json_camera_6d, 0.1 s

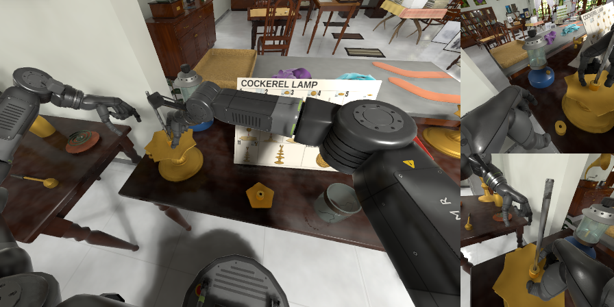R -197 -47 512, -41 73 54, -47 -68 56, 26, tips 15 18 124, 15 76 125, 7 43 72, -10 39 63, -21 39 57. L -367 -102 556, 38 73 57, -52 68 -52, 43, tips 15 -7 124, 15 -87 125, 6 -43 74, -10 -41 66, -22 -39 60. Base. Camera 498, -4 -62 -78
{"right": {"position": [-0.197, -0.047, 0.512], "rotation": [-0.781, 0.028, -0.624, -0.472, -0.680, 0.561], "gripper": 0.026, "thumb": [0.015, 0.018, 0.124], "index": [0.015, 0.076, 0.125], "middle": [0.007, 0.043, 0.072], "ring": [-0.010, 0.039, 0.063], "little": [-0.021, 0.039, 0.057]}, "left": {"position": [-0.367, -0.102, 0.556], "rotation": [0.762, 0.103, -0.639, -0.524, 0.678, -0.516], "gripper": 0.043, "thumb": [0.015, -0.007, 0.124], "index": [0.015, -0.087, 0.125], "middle": [0.006, -0.043, 0.074], "ring": [-0.010, -0.041, 0.066], "little": [-0.022, -0.039, 0.060]}, "base": [0.000, 0.000, 0.000]}

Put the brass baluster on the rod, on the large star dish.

{"right": {"position": [-0.195, -0.051, 0.510], "rotation": [-0.781, 0.028, -0.623, -0.472, -0.680, 0.561], "gripper": 0.026, "thumb": [0.015, 0.018, 0.124], "index": [0.015, 0.075, 0.125], "middle": [0.007, 0.043, 0.074], "ring": [-0.010, 0.039, 0.065], "little": [-0.021, 0.039, 0.059]}, "left": {"position": [-0.367, -0.102, 0.555], "rotation": [0.762, 0.102, -0.640, -0.524, 0.678, -0.516], "gripper": 0.043, "thumb": [0.015, -0.007, 0.124], "index": [0.016, -0.086, 0.125], "middle": [0.006, -0.043, 0.074], "ring": [-0.010, -0.041, 0.067], "little": [-0.021, -0.039, 0.060]}, "base": [0.000, 0.000, 0.000]}
